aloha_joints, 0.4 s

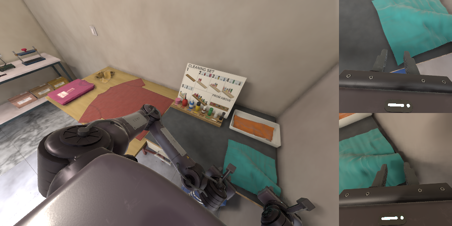R joints -30 8 -13 127 36 -43 -4, 442 -268 57, 75 -25 -61, -31 -95 0, 35. L joints 55 22 -109 117 14 -84 -96, 385 -66 58, 71 -18 -68, -24 -97 0, 36. Torso joints 815. Base. Head 38 48. Camera 114 48 644, 52 41 -75, 62 -79 0
[0.958, 0.377, -1.901, 2.035, 0.237, -1.458, -1.667, 0.33, -0.521, 0.146, -0.220, 2.218, 0.625, -0.756, -0.062, 0.32, 0.815, 0.000, 0.000, 0.000, 0.667, 0.841]

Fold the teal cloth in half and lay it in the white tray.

[0.927, 0.321, -1.885, 1.943, 0.226, -1.429, -1.666, 0.33, -0.536, 0.149, -0.210, 2.189, 0.593, -0.722, -0.025, 0.32, 0.815, 0.000, 0.000, 0.000, 0.666, 0.841]
